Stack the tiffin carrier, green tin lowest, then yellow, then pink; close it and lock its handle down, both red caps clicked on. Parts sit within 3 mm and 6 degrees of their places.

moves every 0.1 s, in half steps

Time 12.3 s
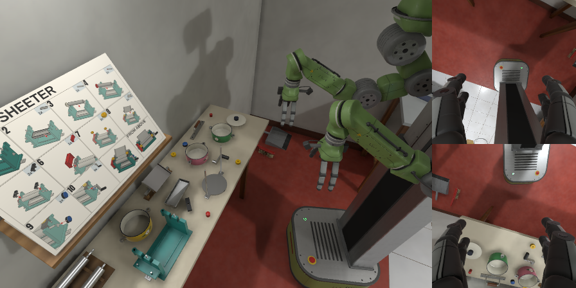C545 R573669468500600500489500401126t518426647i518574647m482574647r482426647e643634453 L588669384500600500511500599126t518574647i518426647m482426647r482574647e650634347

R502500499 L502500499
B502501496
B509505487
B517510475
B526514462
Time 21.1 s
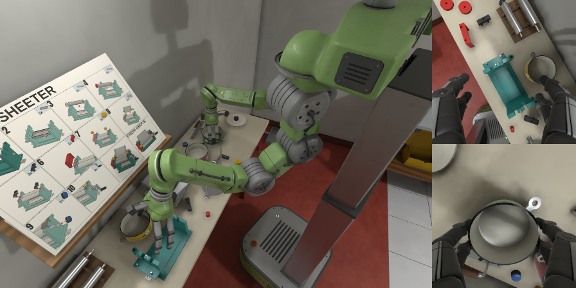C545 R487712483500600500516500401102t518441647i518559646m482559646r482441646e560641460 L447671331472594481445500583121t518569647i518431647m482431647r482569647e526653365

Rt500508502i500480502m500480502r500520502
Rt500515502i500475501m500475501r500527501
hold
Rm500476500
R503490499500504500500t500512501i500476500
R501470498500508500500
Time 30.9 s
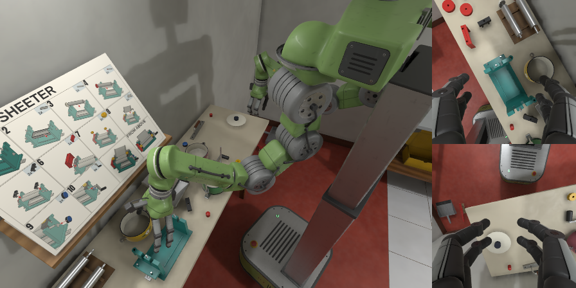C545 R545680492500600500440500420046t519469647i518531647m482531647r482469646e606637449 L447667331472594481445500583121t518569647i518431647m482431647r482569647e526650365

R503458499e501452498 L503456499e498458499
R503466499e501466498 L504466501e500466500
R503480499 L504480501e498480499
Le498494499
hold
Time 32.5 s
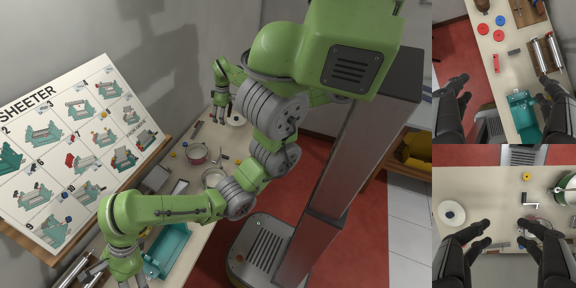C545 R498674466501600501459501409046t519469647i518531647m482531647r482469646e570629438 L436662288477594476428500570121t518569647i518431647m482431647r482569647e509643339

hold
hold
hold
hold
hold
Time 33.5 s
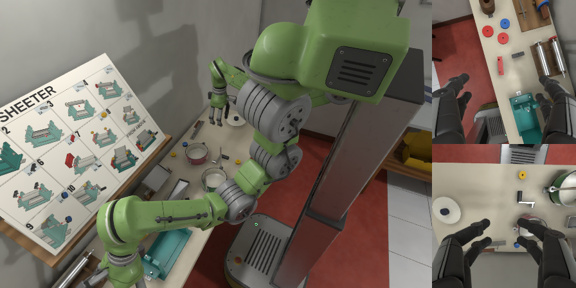C545 R498674466500600500460500408046t519469647i518531647m482531647r482469646e568629437 L439661286477594475427500569121t518569647i518431647m482431647r482569647e508643337

R504498521t500505500i500495500m500495500r500505500 L501504510496504504500
R502494540t500511500i500489500m500489500r500510500 L494514520491508511500
R504490565t500503499i500496499m500496499r500504499 L486528544487510518500
R508488586t500507498i500489497m500489497r500511497 L480542566484512524500
R516486598t500503500i500497500m500497500r500503500 L473546573481512526500
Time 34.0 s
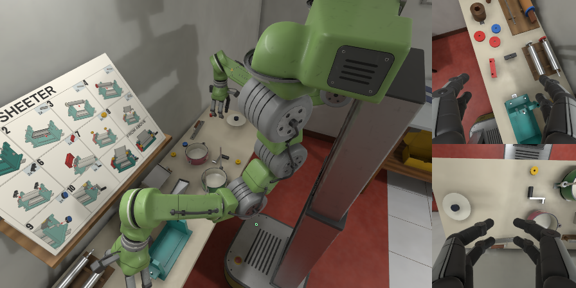C545 R499672479500600500460500408031t519476646i518523646m482524646r482476645e564627441 L436667295464588469433498574121t518569647i518431647m482431647r482569647e518650345

R526484602i500497501m500497501r500503501 L464542567481510529500
R534482600t500498500i500502501m500502501r500498501 L455534554479506531500
R542482596t500505498i500491498m500491498r500508498 L450530537479500533500
R547482590t500501500i500499500m500499500r500501500 L444526526479498533500
R550480587t500504500i500494499m500494499r500505499 L442522517478496532500
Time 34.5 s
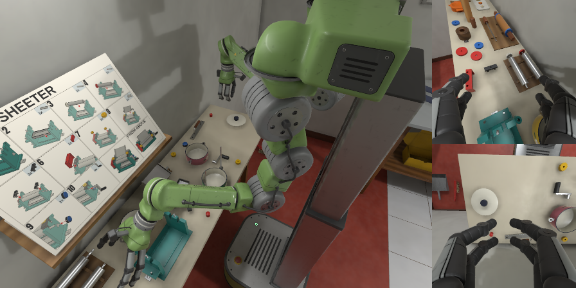C545 R508668507500600499460499408019t519481645i518517645m482517645r482482645e560623452 L422676308441567455436495577121t518569647i518431647m482431647r482569647e532654350

R553480588t500508498i500489496m500489496r500511497 L439516511478496532500
R555480586t500499501i500503501m500503501r500498501 L438516510478494529500
R557480586e500472547 L439516514477490528500e483506497
R556482585 L441518523477488528500e455506499
R553482582m500504501 L448526547480484522500
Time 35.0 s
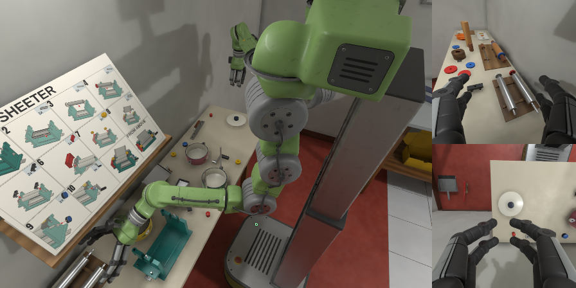C545 R523663531499600499460499408022t519481647i518519646m482519646r482481646e559616465 L405680312431538439431493572121t518569647i518431647m482431647r482569647e525656349

R549482575 L461530573484480515500
R538484558 L488526592494476506500
R526490539 L513524601504476496500
R515494519 L533522598514478489500
L542520593520478484500
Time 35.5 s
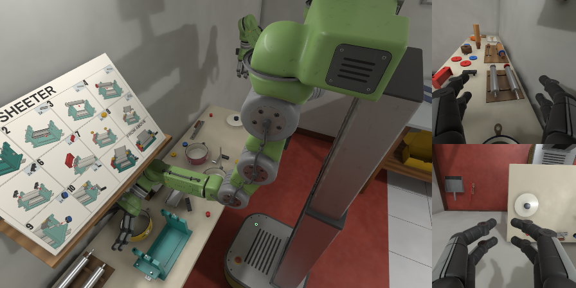C545 R532660545500600499460499408023t519480647i518520646m482520646r482480646e560613475 L404688337444535424418493557121t518569647i518431647m482431647r482569647e510655355

L545520590523478481500
L545524590524478482500
L543526586526476481500
L541528577529476481500
L533528560529478484500
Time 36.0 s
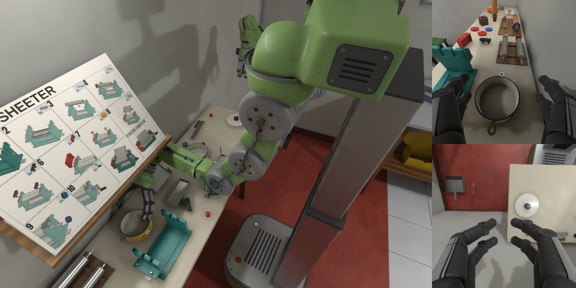C545 R532660545500600500460500408023t519480647i518520646m482520646r482480646e560613475 L416695362467558425407497538121t518569647i518431647m482431647r482569647e501651366

L524528540527480485500
L514522517522484488500
L506516500514488492500
L502510493
L500502494504498499500
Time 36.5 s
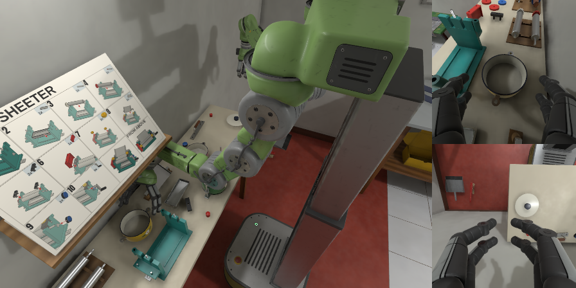C545 R532660545500600500460500408023t519480647i518520646m482520646r482480646e560613475 L420701367482571432403500525121t518569647i518431647m482431647r482569647e496649368

hold
hold
L501500499
hold
hold
R499498496
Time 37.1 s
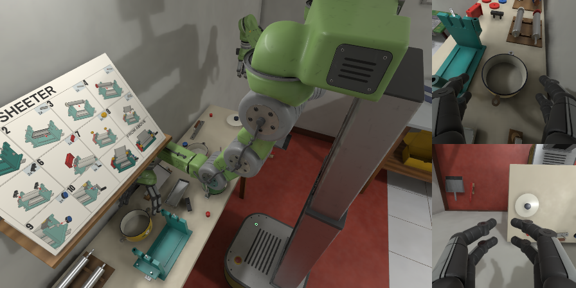C545 R532660545500600500460500408023t519480647i518520646m482520646r482480646e560613475 L420701367482572433403500525121t518569647i518431647m482431647r482569647e496649368

hold
R500498494
hold
hold
L497508489
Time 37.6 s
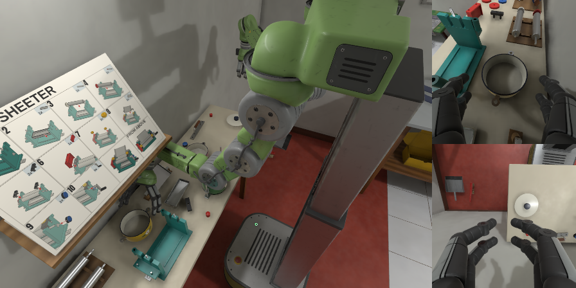C545 R532660545500600500460500408023t519480647i518520646m482520646r482480646e560613474 L420701367482572433403500525121t518569647i518431647m482431647r482569647e496649368

L493518479
L491526470
L491530467
L491530467
L495530469t500496500i500502500m500502500r500498500
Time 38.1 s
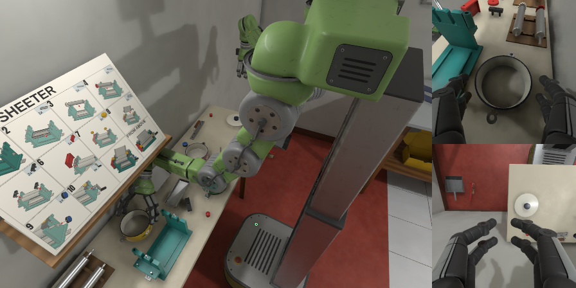C545 R532660545500600500460500408023t519480647i518520646m482520646r482480646e560613474 L417707361483572433403500525121t518569647i518431647m482431647r482569647e495649366

R501498499 L496526473t500491500i500508500m500508500r500492500
L496520479t500488500i500511500m500511500r500489500
L497510489t500491500i500511500m500511500r500489500
Lt500497500i500501500m500505500r500495500
Lt500500502i500508502m500508502r500494502
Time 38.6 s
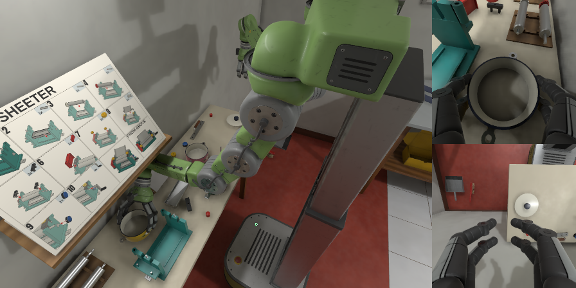C545 R532660545500600500460500408023t519480647i518520646m482520646r482480646e560613475 L416713356483572433403500525105t518560646i518439646m482439646r482560647e494650364

Lt500493502i500518502m500518502r500484502
Lt500487502i500526502m500525502r500477502
L500500497i500523502m500523502
hold
L500498497
L501482501499506501500r500477501
